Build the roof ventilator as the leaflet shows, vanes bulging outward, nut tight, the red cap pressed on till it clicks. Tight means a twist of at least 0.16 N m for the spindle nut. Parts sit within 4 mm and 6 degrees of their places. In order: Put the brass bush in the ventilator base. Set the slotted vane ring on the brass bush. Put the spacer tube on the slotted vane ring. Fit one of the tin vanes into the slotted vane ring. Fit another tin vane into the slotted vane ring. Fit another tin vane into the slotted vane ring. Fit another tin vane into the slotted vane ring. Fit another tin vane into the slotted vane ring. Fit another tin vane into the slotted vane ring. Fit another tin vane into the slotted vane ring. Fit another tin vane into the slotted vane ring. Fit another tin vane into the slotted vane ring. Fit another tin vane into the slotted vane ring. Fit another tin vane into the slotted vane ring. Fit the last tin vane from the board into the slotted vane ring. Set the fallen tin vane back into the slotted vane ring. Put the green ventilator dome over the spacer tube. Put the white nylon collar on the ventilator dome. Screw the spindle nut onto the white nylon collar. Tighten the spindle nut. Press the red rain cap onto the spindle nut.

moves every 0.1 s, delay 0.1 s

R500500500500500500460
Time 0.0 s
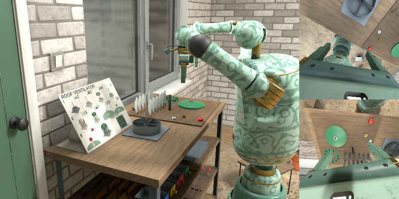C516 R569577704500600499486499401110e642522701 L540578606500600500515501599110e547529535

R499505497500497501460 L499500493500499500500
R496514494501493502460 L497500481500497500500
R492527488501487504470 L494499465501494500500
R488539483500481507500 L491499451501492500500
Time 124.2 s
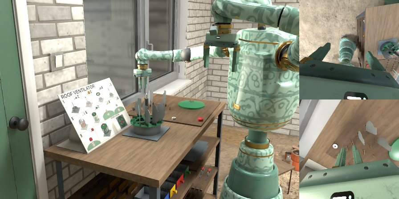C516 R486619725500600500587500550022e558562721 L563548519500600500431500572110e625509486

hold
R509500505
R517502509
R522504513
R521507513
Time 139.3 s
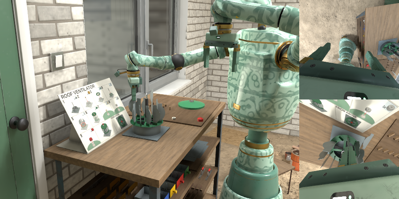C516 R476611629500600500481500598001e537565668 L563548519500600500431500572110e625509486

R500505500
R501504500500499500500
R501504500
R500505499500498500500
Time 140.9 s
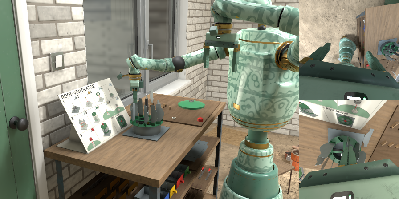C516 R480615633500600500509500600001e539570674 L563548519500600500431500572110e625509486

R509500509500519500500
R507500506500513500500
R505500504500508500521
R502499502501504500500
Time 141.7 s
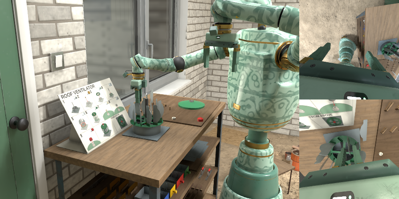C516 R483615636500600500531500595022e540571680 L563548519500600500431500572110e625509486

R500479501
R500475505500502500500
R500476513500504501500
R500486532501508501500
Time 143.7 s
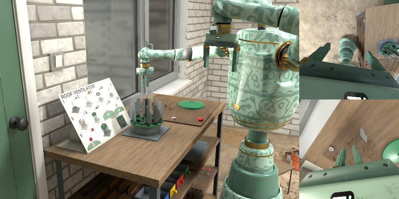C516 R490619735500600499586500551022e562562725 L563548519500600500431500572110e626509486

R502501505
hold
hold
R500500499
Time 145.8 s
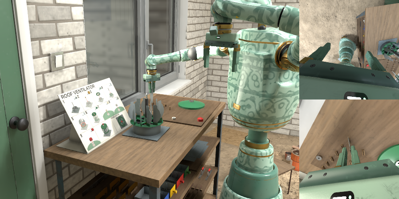C516 R501631742500600500586500550001e571561732 L563548519500600500431500572110e625509486

hold
R500499500
R500492500
R500483499
R499476495500499501500
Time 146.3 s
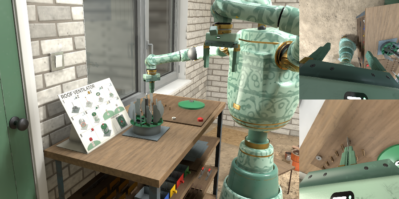C516 R501630742501600500586499551001e571561732 L563548519500600500431500572110e625509486

R497474487501496502500
R491477469502490502500
R486481452504484503500
R483486440505481503500
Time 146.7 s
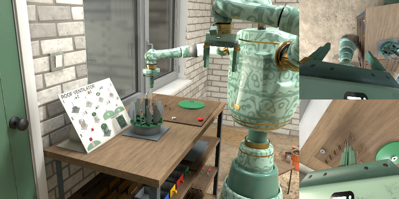C516 R498619733498600503581500559001e571558733 L563548519500600500431500572110e625509486

R483487437505480504500
R482486436504480505500
R481485436503480505500
R481486436503481506500
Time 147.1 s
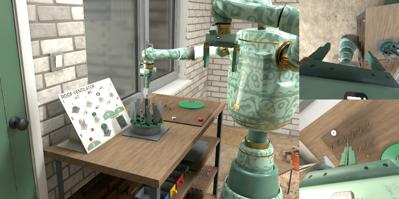C516 R491613707490599508561500579001e563563725 L563548519500600500431500572110e625509486

R481487435504481507500
R481488435503480507500
R481488436502480506500
R481487435502480507500
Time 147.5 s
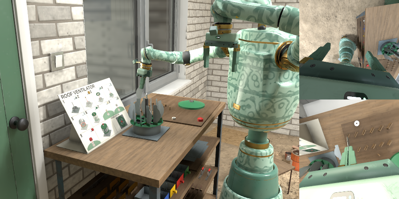C516 R484608683480597509539500592001e555567716 L563548519500600500431500572110e625509486

R481486434502480509500
R480486434502480513500
R479487435501481514500
R485491437500481507500
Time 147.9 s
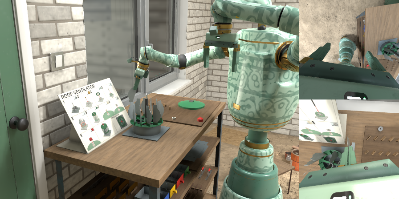C516 R475602655465594504511499599001e546570700 L563548519500600500431500572110e625509486

R493496442500482495500
R505506456502484479500
R515515471504488468500
R516520485504492472500
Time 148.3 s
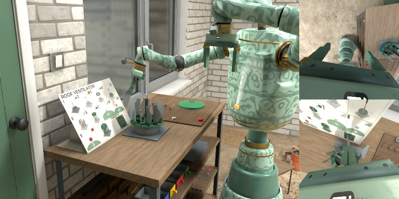C516 R472601632472596497486499599001e539568681 L563548519500600500431500572110e625509486

R512521494502496483500
R506514499501499493500
hold
hold
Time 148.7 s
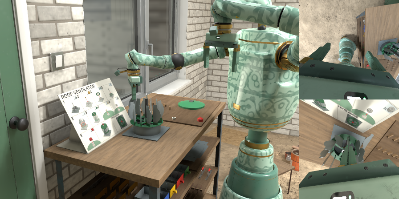C516 R477609628500600500478500597001e537565667 L563548519500600500431500572110e625509486

hold
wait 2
R500499501
R500499502
hold
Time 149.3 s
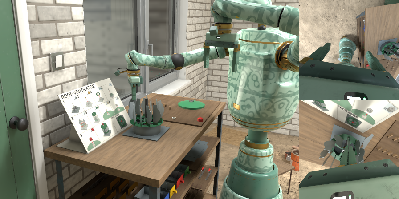C516 R477609628500600500478500598001e537565668 L563548519500600500431500572110e625509486

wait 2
R500500500
R499502501
R499504501
R500505501
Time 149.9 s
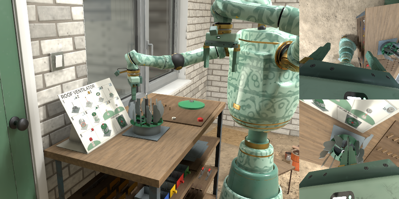C516 R476610628500600500478500598001e537565667 L563548519500600500431500572110e625509486

R501505500
R501504500
R500504500
R500505500
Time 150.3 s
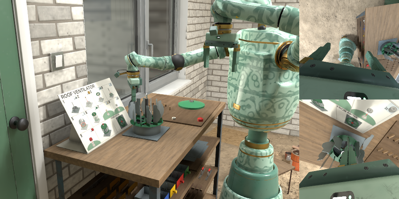C516 R476612628500600500478500598001e537566667 L563548519500600500431500572110e625509486

R501505500
R501505500
R501504501
R501505501
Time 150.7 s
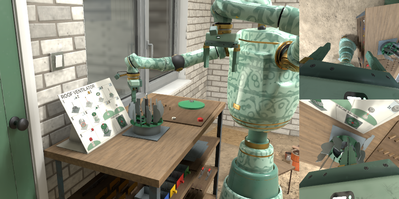C516 R476614628500600500478500598001e537567667 L563548519500600500431500572110e625509486

hold
R500502500
R500500500
hold
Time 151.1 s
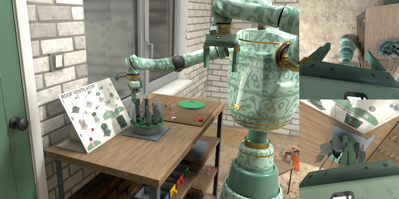C516 R477616628500600500478500598001e537567667 L563548519500600500431500572110e625509486

hold
R500499500500500500521
R500498500
R500489500
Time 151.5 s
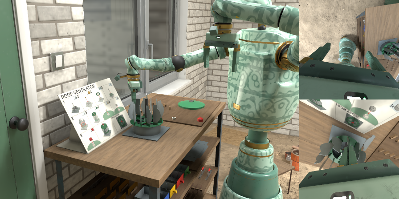C516 R476616628500600500478500598018e537567667 L563548519500600500431500572110e625509486

R500480501500501500513
R501477504500502501500
R501480510500504501500
R500483526500510502500
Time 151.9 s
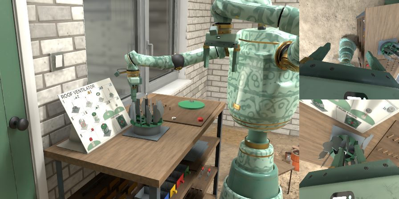C516 R476609629500600500479500598035e537565668 L563548519500600500431500572110e625509486

R499487541500516502500
R500501552500520501500
R502517554500522500500
R503537543500521499500
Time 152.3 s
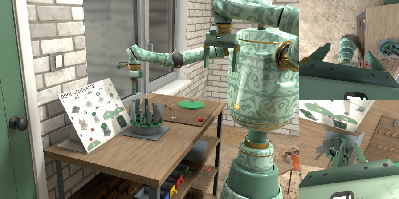C516 R476605643497600500499500600035e538565681 L563548519500600500431500572110e625509486

R502552530500520498500
R502557523500519498500
R503554522500519499500
R503542517500513500500
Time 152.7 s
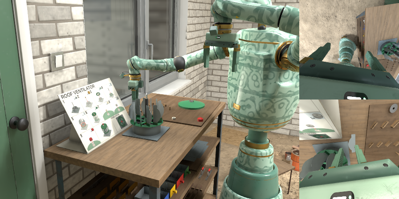C516 R477627659500600500532500595035e544574689 L563548519500600500431500572110e626509486

R502529510500507501500
R500514503500503501500
R500505500
hold
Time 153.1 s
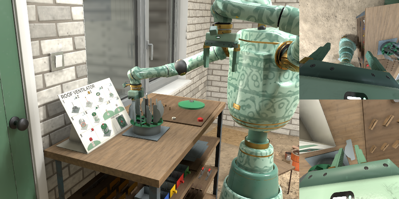C516 R477637663500600500542500591035e545577689 L563548519500600500431500572110e625509486

hold
R501510500
R501521500
R500526500
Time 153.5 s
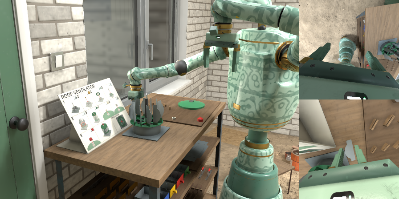C516 R477639663500600500542500591035e545578688 L563548519500600500431500572110e625509486

R500525500
R501524500
R501520500
R500511500
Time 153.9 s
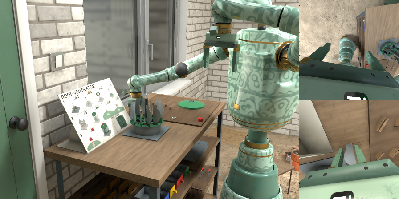C516 R478650663500600500542500591035e545580684 L563548519500600500431500572110e625509486

hold
R500500500
hold
hold
R500501500
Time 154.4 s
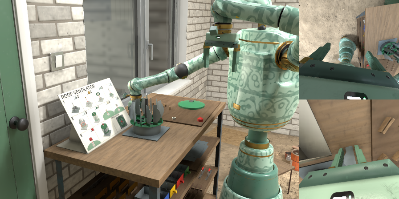C516 R477653663500600500542500591035e545581682 L563548519500600500431500572110e625509486

hold
R501502500
R501502500
R500499500
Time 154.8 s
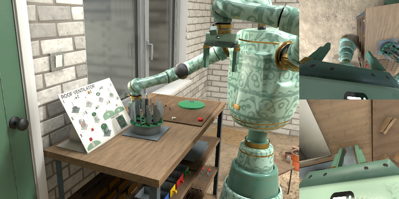C516 R477654663500600500542500591035e545581682 L563548519500600500431500572110e625509486

hold
hold
R501500500
hold
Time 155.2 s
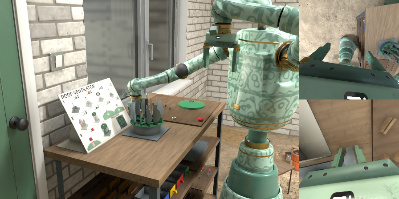C516 R477654663500600500542500591035e545581682 L563548519500600500431500572110e625509486

hold
R500500501500500500465
hold
hold
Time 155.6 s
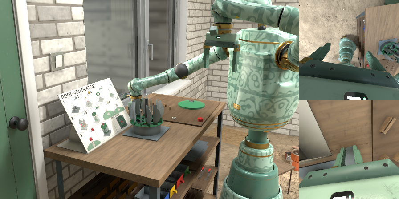C516 R477652663499600500542500591009e545580682 L563548519500600500431500572110e625509486

R502507500
hold
R502504500
R502497500
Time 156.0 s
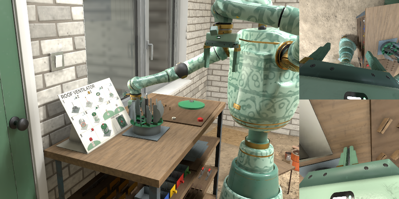C516 R477651663500600501542499591006e545580682 L563548519500600500431500572110e625509486

R502492499
R501490499
R500485500
R501484500
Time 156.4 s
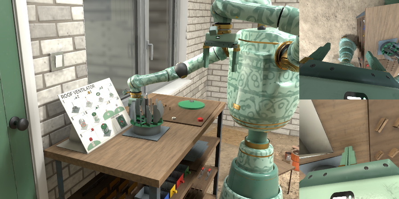C516 R477647663500600500542500591000e545580686 L563548519500600500431500572110e625509486

R501488500
hold
hold
hold
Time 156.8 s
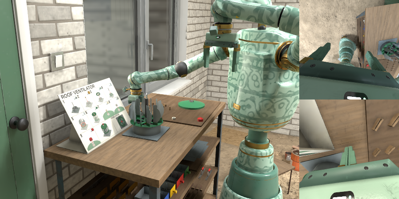C516 R477644663500600500542500591000e545579687 L563548519500600500431500572110e625509486

hold
hold
R501491503
R502482506
R504477508
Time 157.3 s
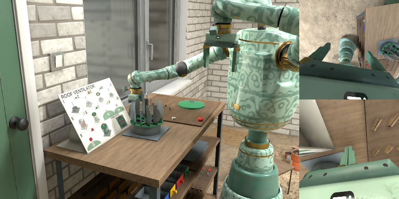C516 R478640664500600500542500591000e546579689 L563548519500600500431500572110e625509486

R504476508
R504475506
R503473505
R503468505
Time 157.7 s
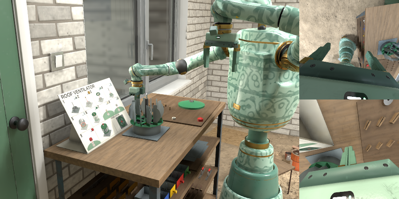C516 R479630667499600500542500591000e546576695 L563548519500600500431500572110e625509486

R503463505
R503461505
R503461506
R503466505
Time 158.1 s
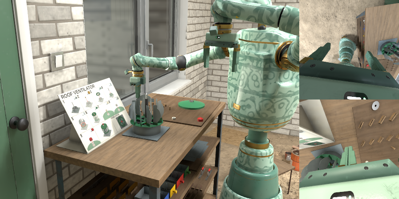C516 R480616668499600500542500591000e546571699 L563548519500600500431500572110e625509486

R502474504
R501486502
hold
hold
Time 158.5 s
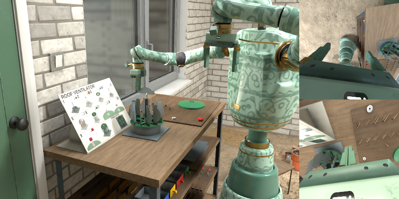C516 R481608670500600500542500591000e545566701 L563548519500600500431500572110e625509486

hold
R503493496500499501500 L499509509501499499500
R507488491501497502500 L498519519502498498500
R514487482502494504500 L496530528502497498500
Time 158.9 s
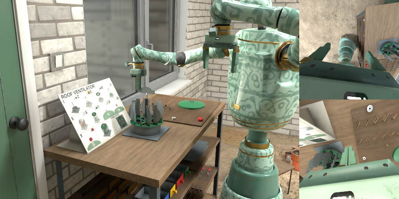C516 R482605668498600501540500592000e545566702 L562552523501600501430500571110e623511487

R521489473502490506500 L495535533503496498500
R529488464502486508500 L494538536504495497500
R534486457503484510500 L494538537504495497500
R536486453503484512500 L494539537504496497500
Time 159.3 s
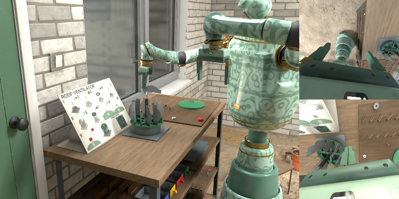C516 R493600654486599504523500597000e547566705 L560567537506600505426501567110e613518488

R536488452502485513500 L494539537504496498500
R535490453501486514500 L494539537504495498500
R532491456500488516500 L494537537504495498500
R526493461500490517500e496511483 L494538537504496498500
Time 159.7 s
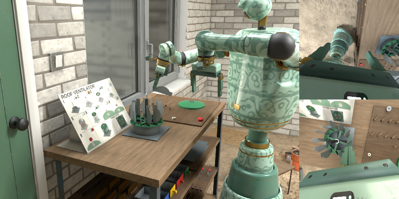C516 R507596635464593501503500600000e545567701 L557583552509599511421501562110e601527493

R520496467499491518500 L494539537504496498500
R514500473499491518500 L494539537504496498500
R509503477499491519500 L494538537504495498500
R506504481498491519500 L494538537504495498500
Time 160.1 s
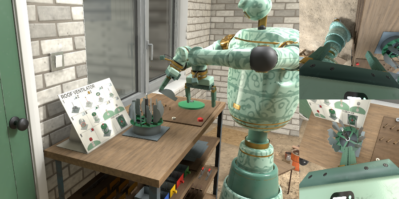C516 R513595624444583496492500600000e545572696 L555597565512598515418501558110e594536499

R504504483497492519500 L494537536504496498500
R502504486497493519500 L495530529504496499500
R501504488496493520500 L496522521
R500504490496494520500 L498512511
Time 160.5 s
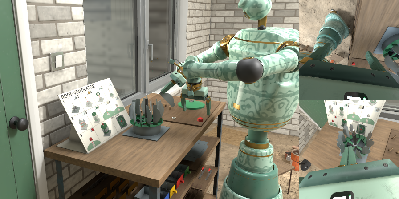C516 R514597617424564486481500598000e549581695 L553611579514597521415501553110e586547508

R499503492495496520500 L499504504501499500500
R498502494495497520500
R498502495495498521500 L500500499500500500500
R498501498495500521500
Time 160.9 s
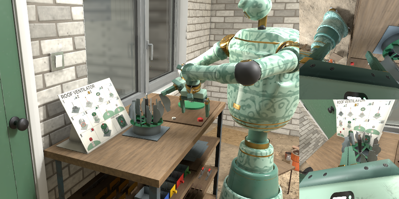C516 R513598614409535477476500597000e554585698 L552613580514597522415500552110e585550510

R498502499495501521500
R497505500495501521500
R498508500496501519500
R499511501497501514500
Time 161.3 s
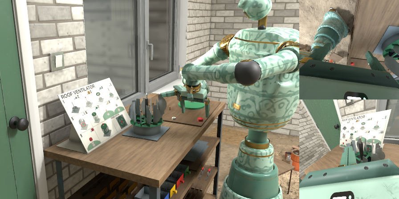C516 R512601614403506478478500598000e556589697 L552613580514597522415500552110e585550510

R500512501498501508500
R500508500
hold
hold
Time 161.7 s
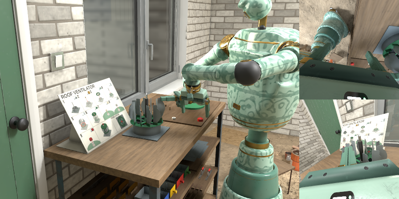C516 R512604614402499479479500598000e558591696 L552613580514597522415500552110e585550510

hold
R501502502
R501504502
R501505502
R501505501
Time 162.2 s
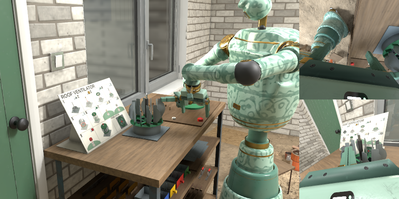C516 R512606614402499479479500598000e558591697 L552613580514597522415500552110e585550510

hold
R500501500
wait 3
R501501500
R501503500
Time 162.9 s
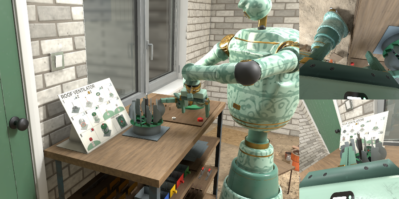C516 R512607614402499479479500598000e558591697 L552613580514597522415500552110e585550510

R500505500
R500505500500499500500
R501505500
R501504500
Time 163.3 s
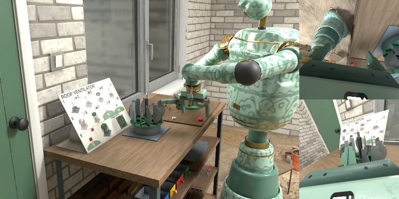C516 R512609614402499478478500598000e558592697 L552613580514597522415500552110e585550510

R500504500
R500504500
hold
R501501500
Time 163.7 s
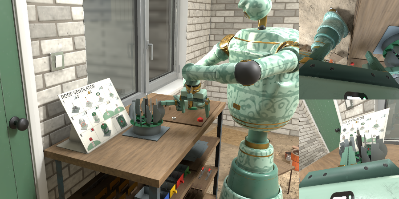C516 R512611614402499478478500598000e559592696 L552613580514597522415500552110e585550510

hold
hold
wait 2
Re497499498
R501499499
